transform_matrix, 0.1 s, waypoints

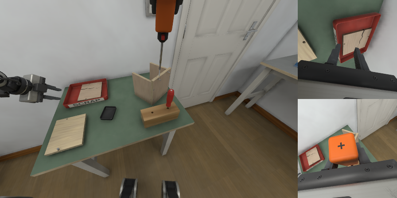R 453 -20 458, 76 -2 -65, -3 -100 0, 42. L 475 493 125, 56 -13 -82, 83 11 55, 36. Base. Head 3 46. Camera 124 3 475, 69 3 -72, 5 -100 0
right matrix: 0.653 -0.034 0.756 0.453 -0.025 -0.999 -0.023 -0.020 0.757 -0.004 -0.654 0.458; gripper: 0.042
left matrix: -0.025 0.829 0.558 0.475 0.985 0.114 -0.126 0.493 -0.168 0.547 -0.820 0.125; gripper: 0.036
base: 0.000 0.000 0.000
head: 0.049 0.799

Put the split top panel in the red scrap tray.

right matrix: 0.649 -0.033 0.760 0.450 -0.025 -0.999 -0.023 -0.019 0.760 -0.004 -0.650 0.461; gripper: 0.032
left matrix: -0.029 0.827 0.562 0.472 0.985 0.121 -0.126 0.495 -0.172 0.549 -0.818 0.127
base: -0.042 -0.001 0.050
head: 0.041 0.793
